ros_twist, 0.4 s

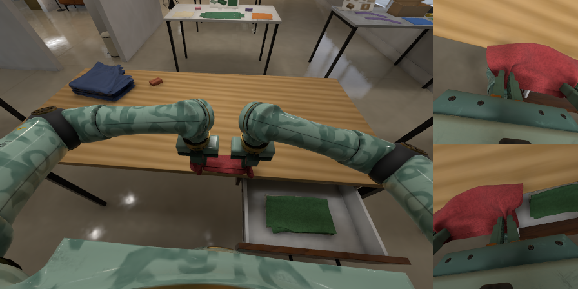R 386 -68 978, 8 -1 -100, 2 -100 1, 8. L 384 78 979, 8 0 -100, 1 -100 1, 8. Base. Camera 123 6 1421, 60 5 -80, 8 -100 0

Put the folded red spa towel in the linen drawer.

right_twist: {linear: {x: 0.000, y: 0.000, z: 0.000}, angular: {x: 0.00, y: 0.00, z: 0.00}}
right_gripper: {position: 0.004}
left_twist: {linear: {x: 0.000, y: 0.000, z: 0.000}, angular: {x: 0.00, y: 0.00, z: 0.00}}
left_gripper: {position: 0.004}
cmd_vel: {linear: {x: -0.031, y: -0.247}, angular: {z: 0.003}}
